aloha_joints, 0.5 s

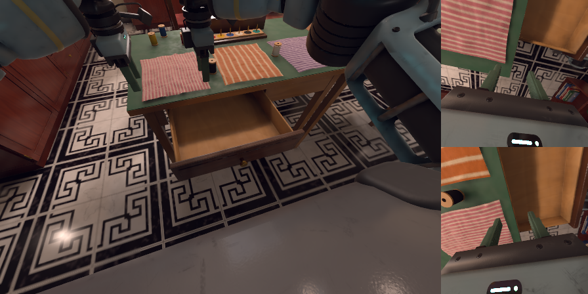R joints 143 6 -109 45 -66 90 -54, 672 -103 873, -1 1 -100, -100 0 1, 56. L joints 135 7 -86 44 92 -99 -52, 677 99 879, 1 0 -100, -100 0 -1, 55. Torso joints 246. Base. Camera 224 -21 1133, 52 -16 -84, -30 -96 0
[2.357, 0.117, -1.501, 0.769, 1.606, -1.730, -0.910, 0.50, 2.496, 0.113, -1.903, 0.788, -1.147, 1.578, -0.944, 0.51, 0.246, 0.000, 0.000, 0.000]

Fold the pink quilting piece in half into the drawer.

[2.357, 0.119, -1.501, 0.773, 1.606, -1.731, -0.907, 0.50, 2.498, 0.115, -1.903, 0.791, -1.146, 1.579, -0.942, 0.51, 0.246, 0.121, -0.001, -0.004]
